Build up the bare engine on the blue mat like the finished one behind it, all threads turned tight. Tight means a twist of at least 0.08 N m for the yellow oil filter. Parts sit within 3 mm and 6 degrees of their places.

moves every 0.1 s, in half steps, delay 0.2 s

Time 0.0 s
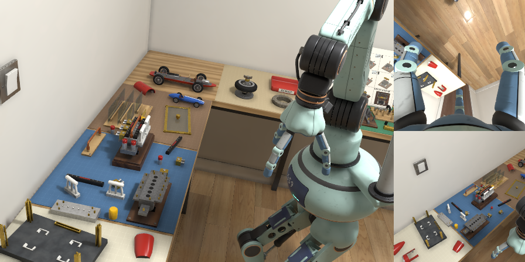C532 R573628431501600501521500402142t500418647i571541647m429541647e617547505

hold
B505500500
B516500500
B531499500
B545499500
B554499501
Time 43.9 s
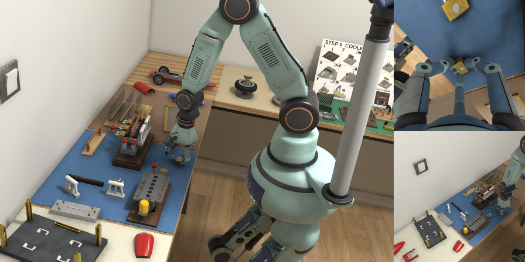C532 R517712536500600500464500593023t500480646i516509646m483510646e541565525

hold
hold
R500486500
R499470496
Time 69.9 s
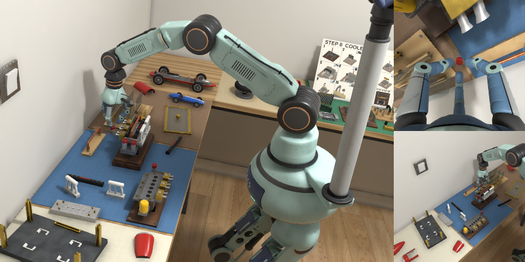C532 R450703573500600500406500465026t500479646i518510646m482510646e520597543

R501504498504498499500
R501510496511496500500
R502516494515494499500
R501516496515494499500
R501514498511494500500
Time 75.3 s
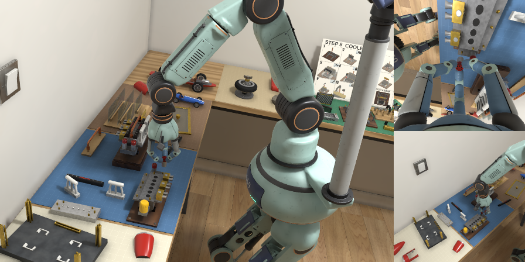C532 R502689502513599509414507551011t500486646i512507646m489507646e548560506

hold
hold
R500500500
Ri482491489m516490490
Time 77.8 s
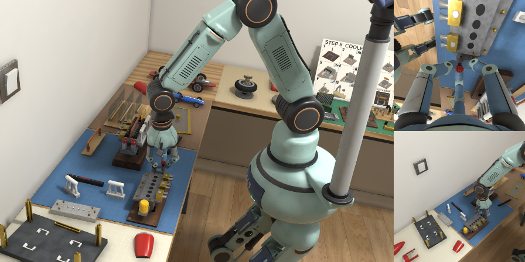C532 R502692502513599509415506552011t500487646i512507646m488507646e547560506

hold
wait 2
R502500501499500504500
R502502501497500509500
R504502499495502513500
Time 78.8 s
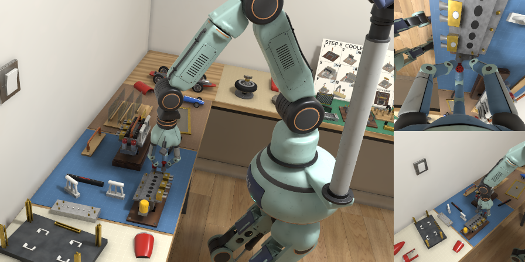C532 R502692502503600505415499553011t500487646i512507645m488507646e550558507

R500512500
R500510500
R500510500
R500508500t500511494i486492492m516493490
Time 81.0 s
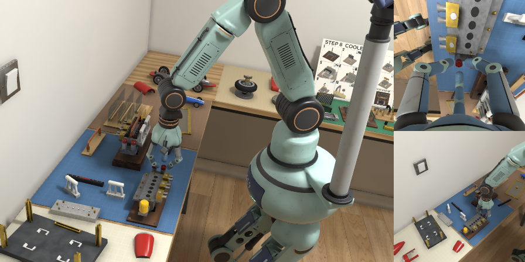C532 R500689501500600504418498558040t500471647i524514647m476514647e553556507

R437512455497538501500
R438516453497538501500i503502500
R439518455497538501500
R439518455499538504500
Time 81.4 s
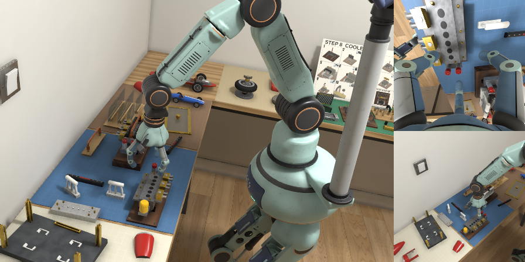C532 R488688492501600504437498578086t500449647i544525647m456525647e544563503

R439518455499540504500
R440516454497538503500
R439518455497538501500
R439518455497538501500
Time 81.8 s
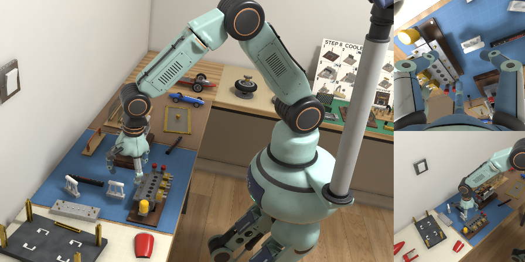C532 R476692483501600503459497591087t500448647i545526647m455526647e537569499

R437518455497538501500
R437518455497538503500
R439518455499538504500
R441520456499538502500
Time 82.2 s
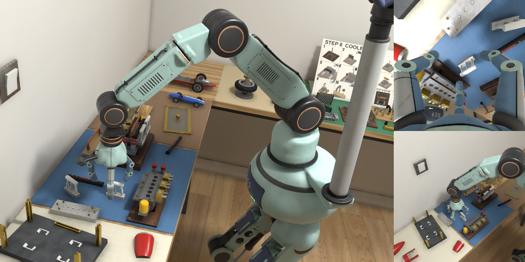C532 R461696472501600501490499600087t500448647i545526647m455526647e527583493

R453528465497534501500
R468536476497528501500
R483532488497516501500
R493522495499506502500
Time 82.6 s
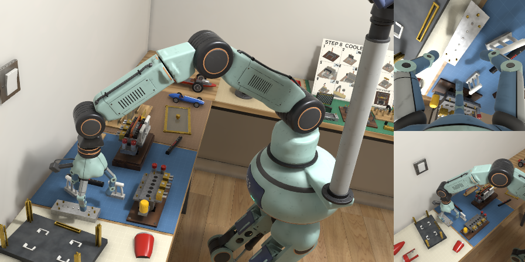C532 R450702464501600500518499598088t500448647i545526647m455526647e520596489

R497514501
hold
R502502501
hold
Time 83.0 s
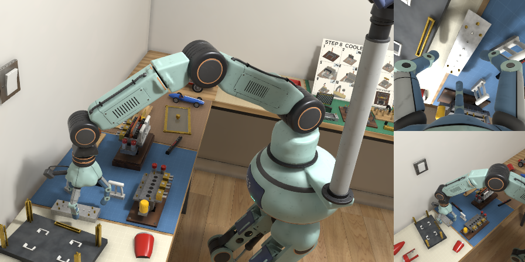C532 R448706463500600500523500597088t500448647i545526647m455526647e519599488

R500500500
hold
R499502502
R501506504
R501514509
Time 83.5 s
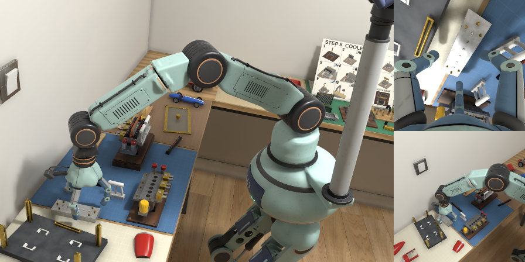C532 R448706463500600500522500597088t500448647i545526647m455526647e519599488

R500524506
R500528500
R500524494
R499514491
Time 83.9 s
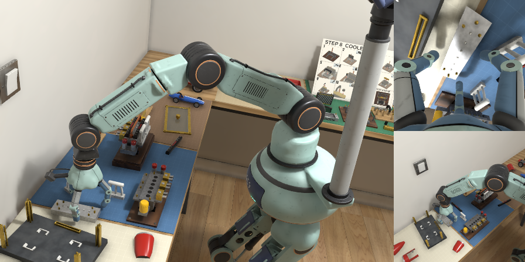C532 R449711464500600500523500597088t500448647i545526647m455526647e518601489

hold
R501502498
Rt500505500i496498500m504498500
R500500500
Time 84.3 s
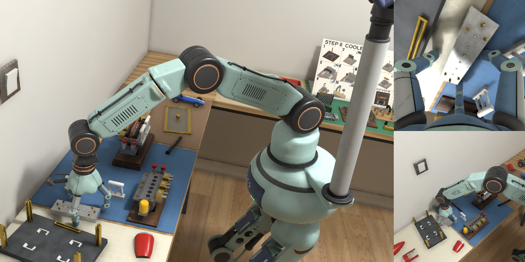C532 R448713463500600500522500597088t500448647i545526647m455526647e518602488

Rt500505500i496498500m504498500
Rt500505500i496498500m499500500
Rt500505500i496498500
Rt500505500i496497500
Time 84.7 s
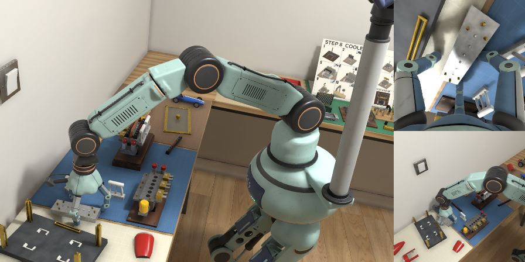C532 R449713463500600500522500597079t500454647i541524647m458525647e518602488

Rt500505500i496497500
Rt500505500i496497500
Rt500505500i495498500
Rt500506500i495498500
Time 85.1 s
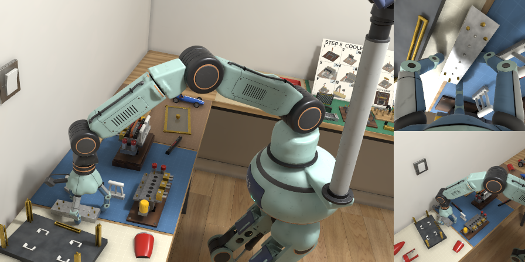C532 R448713463500600500522500597073t500460647i537521647m456525647e518602488

Rt500506500i500500499
Rt500503500i501500500
Rt500505498i494495498m506496499
Rt500509497i486491496m513492498
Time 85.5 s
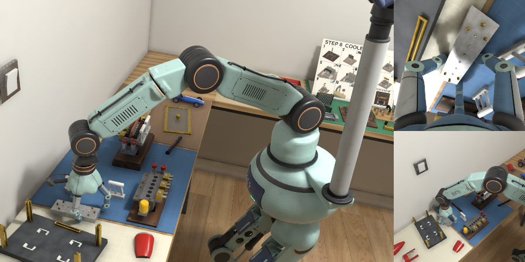C532 R448713463500600500522500597068t500465647i534521647m456525647e518602488

Rt500512496i482489495m518490497
Rt500513496i487490496m514491498
Rt500516495i490489496m508491498
Ri494487497m502492499
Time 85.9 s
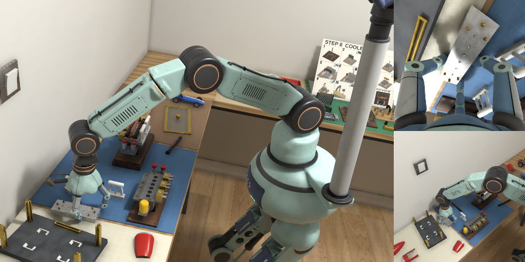C532 R448713463500600500522500597054t500465647i524519645m468522645e518602488

Rt500515496i495486497m501492499
hold
R500494500i496485497m501491500
R500488500
R500480500t500516495i497484497m500492499
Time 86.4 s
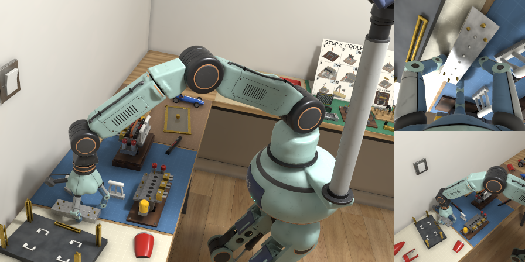C532 R449712463500600500522500597053t500465647i524519645m468521646e518602488

R500472500500498500500
R504464501500494500500
R508464503500488500500m498492500
R509464505499482502500
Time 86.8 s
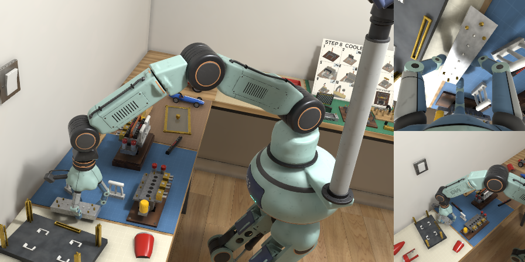C532 R449707463500600500521500598053t500464647i525517646m468520645e519599488

R512468508500478500500i497486497m497491500
R518470510500474500500
R525472513500470500500
R528472516500468500500
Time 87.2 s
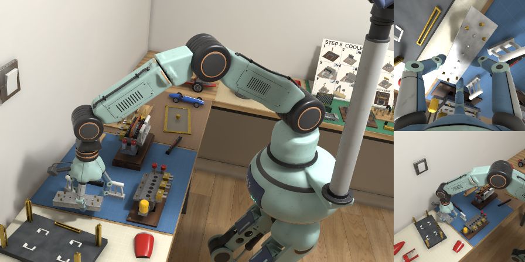C532 R451701465500600500504500600054t500464647i525517646m467519646e522592490

R533474520500466500500
R539480522500464500500
R541482523500462500500
R543484523500462500500
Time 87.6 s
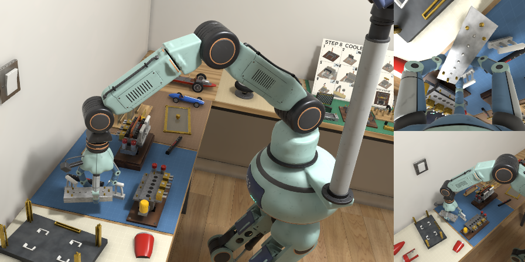C532 R458696469500600500479500598054t500464647i525517646m467519646e527583492

R543486523500462500500
R542486525500462500500
R542486525500462500500
R543484523500462500500
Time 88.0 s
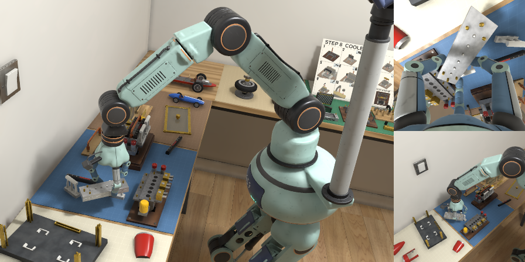C532 R468693474500600500452500588054t500463647i525517646m467519646e533575495

R543484523500462500500
R543486523503462499500
R543486523503462499500
R543486523500464500500
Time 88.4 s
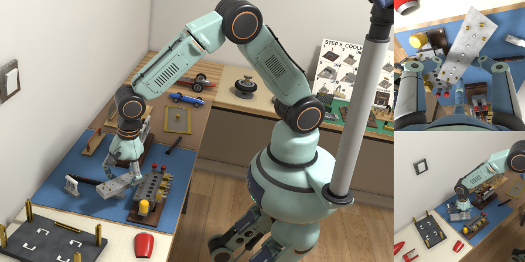C532 R477690479500600500429500570054t500463647i525517646m467519646e539568498

R542484525498462499500
R542486525500462500500
R543486523500462500500
R540492520501466498500
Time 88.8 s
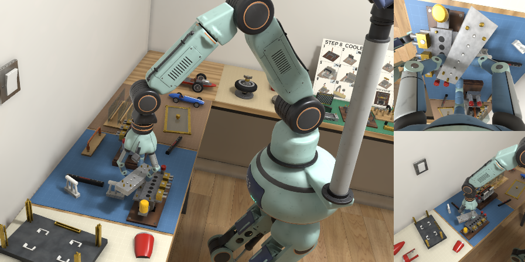C532 R486687484499600500412499548054t500463647i525517646m467519646e545562501

R534498518501470498500
R524508515500474500500
R516514510500480500500
R507516505501488498500
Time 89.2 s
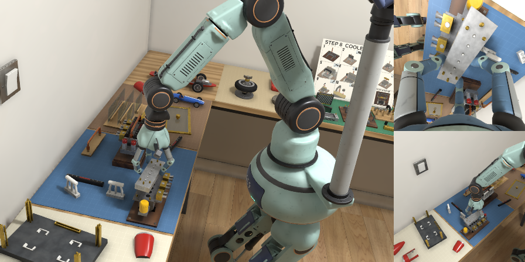C532 R493687488500600500403500526054t500463647i525517646m467519646e550559503

R502516501
R500510500498500499500
R500504500
R500500500
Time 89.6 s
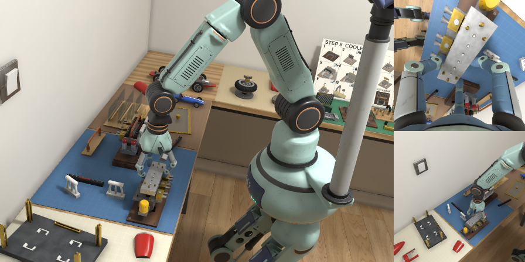C532 R494691488500600500402500521054t500463647i525517646m467519646e548560503

hold
hold
R499504502497498501500
R497508501496498501500
R497510501496498501500
